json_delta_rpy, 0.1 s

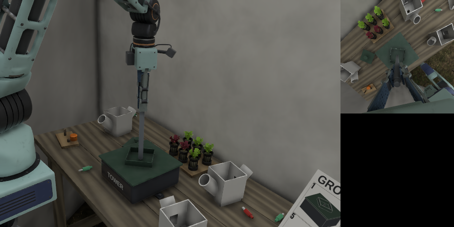R 433 -24 290, 1 0 -100, -47 -88 0, 15. Base. Camera -161 -701 653, 67 63 -40, 70 -71 7

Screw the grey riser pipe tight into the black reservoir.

{"arm": {"position": {"x": 0.1, "y": 0.1, "z": -0.3}, "rotation": {"roll": 0.2, "pitch": -0.2, "yaw": -11.8}, "grip": 0.00}}
